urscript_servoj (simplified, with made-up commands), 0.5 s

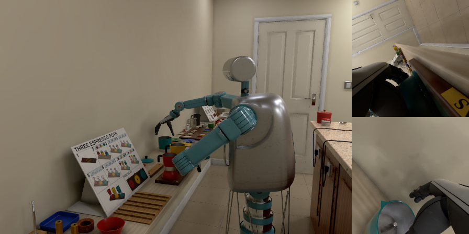R joints 108 54 -113 63 103 -40 -1, 654 -434 124, 0 0 -100, 99 14 0, 96, tips 15 -12 123, 24 106 124, 6 106 125. L joints 60 6 -98 100 -21 -42 0, 432 -186 46, 89 -29 -34, 31 95 0, 86, tips 15 4 124, 24 -98 125, 6 -96 125. Torso joints 259. Base. Camera -18 1403 551, 30 -94 -16, -95 -31 0
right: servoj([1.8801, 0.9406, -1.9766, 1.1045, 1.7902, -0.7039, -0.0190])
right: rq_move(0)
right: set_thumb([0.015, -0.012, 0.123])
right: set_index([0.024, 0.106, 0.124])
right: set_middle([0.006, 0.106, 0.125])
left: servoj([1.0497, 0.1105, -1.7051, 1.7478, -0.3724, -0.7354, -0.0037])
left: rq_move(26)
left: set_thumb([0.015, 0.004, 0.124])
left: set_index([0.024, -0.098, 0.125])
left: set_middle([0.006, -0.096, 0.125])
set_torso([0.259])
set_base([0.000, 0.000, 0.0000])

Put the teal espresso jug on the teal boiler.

right: servoj([1.8501, 0.9479, -1.9703, 1.1080, 1.7917, -0.6767, -0.0238])
right: set_index([0.024, 0.106, 0.125])
left: servoj([1.0501, 0.1085, -1.7052, 1.7435, -0.3717, -0.7337, -0.0037])
left: rq_move(66)
left: set_thumb([0.017, -0.040, 0.122])
left: set_index([0.022, -0.074, 0.126])
left: set_middle([0.006, -0.076, 0.123])
set_base([0.000, 0.000, -0.0001])
